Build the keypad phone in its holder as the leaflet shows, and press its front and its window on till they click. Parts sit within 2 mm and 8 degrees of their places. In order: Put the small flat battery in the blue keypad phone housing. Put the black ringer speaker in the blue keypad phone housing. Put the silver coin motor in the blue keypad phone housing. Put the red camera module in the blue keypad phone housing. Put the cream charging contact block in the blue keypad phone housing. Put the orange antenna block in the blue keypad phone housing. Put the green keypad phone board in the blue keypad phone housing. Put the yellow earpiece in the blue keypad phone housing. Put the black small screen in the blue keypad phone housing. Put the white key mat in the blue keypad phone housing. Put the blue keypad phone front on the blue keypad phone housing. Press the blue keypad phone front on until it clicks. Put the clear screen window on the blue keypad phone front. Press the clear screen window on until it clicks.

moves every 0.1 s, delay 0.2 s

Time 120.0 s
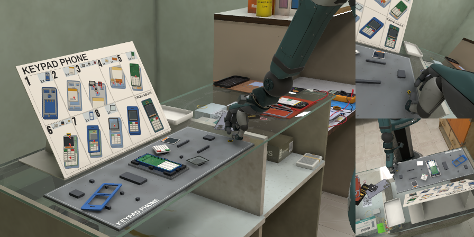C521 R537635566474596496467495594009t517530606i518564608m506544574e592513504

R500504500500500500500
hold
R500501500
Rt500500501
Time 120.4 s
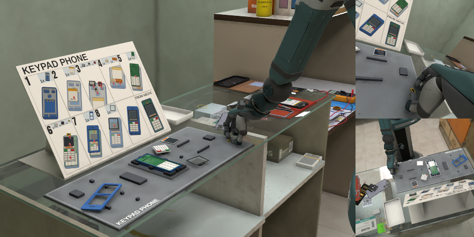C521 R536638566473596496468495594009t517530606i518564608m506544574e590515506

Rt500504501i500495500
R500501501
R499501502t500504500i501495500
Rt500503500i501495500
Ri501495500
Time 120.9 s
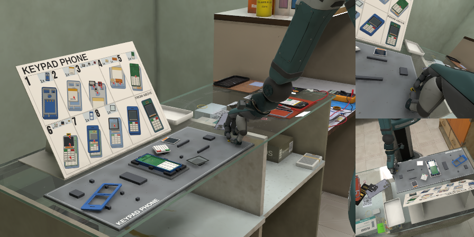C521 R536638566473596496467495594004t518532607i518560608m507544574e590515506

Rt500502500i501495500
Rt500503500i501495500
Rt500503500
Rt500499500i500499499
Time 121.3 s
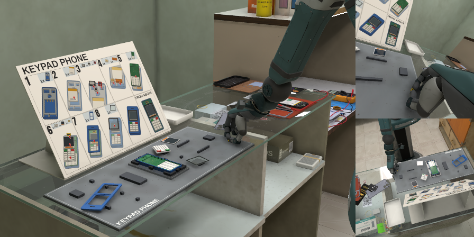C521 R536639566473596496467495594000t518535606i519554608m506544574e590515506

Rt500502498i500497497m500500499
R500498500t500503498m500500497
R500493500t500504498i500496498
R499488500t500503499i500497499m500500497
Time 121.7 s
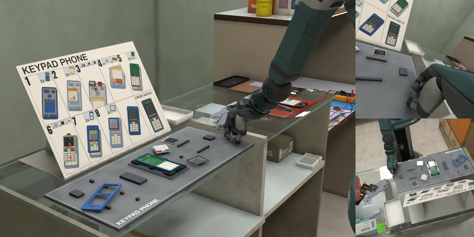C521 R536639566473596496467495594000t518535606i519553608m506544574e590515506

R497484498500499500500t500502499m500500497
R489484493500496499500m500500497
R480486488500493499500
R469491482501490498500
